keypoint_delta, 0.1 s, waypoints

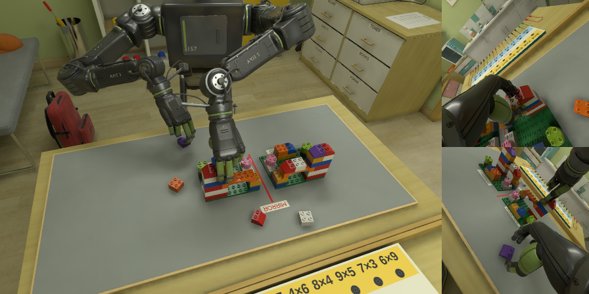R -118 615 663, 0 100 2, 66 1 -75, 48, tips 15 15 124, 24 78 126, 6 78 125, -10 40 66, -22 39 60. L 5 561 463, 1 100 -4, -26 5 96, 25, tips 15 -29 124, 22 -69 125, 5 -69 125, -10 -43 56, -22 -42 51. Base. Camera 673, 1 71 70, 100 -1 0

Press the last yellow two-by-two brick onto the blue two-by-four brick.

R500501499497499503503499497t500500500i500500500m500500500r500500499l500500500 L501516502504499487496501516t504463483i499521493m500519492r500500500l501501501 B500499500
